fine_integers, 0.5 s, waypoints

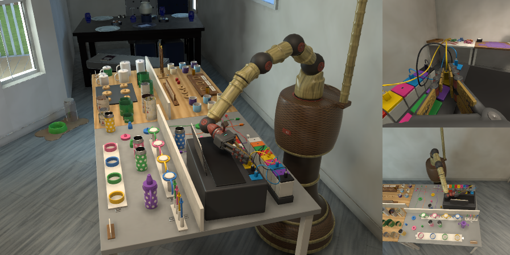R 763 205 199, 2 98 -19, 100 -2 1, 11. Base. Camera 1840 1162 1102, -55 -69 -47, -78 63 -1
76318,20516,19928,-13604,-13531,-11318,1136,0,0,0

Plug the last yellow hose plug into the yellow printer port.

76318,20516,18728,-13829,-13545,-11271,32,-9,-55,0
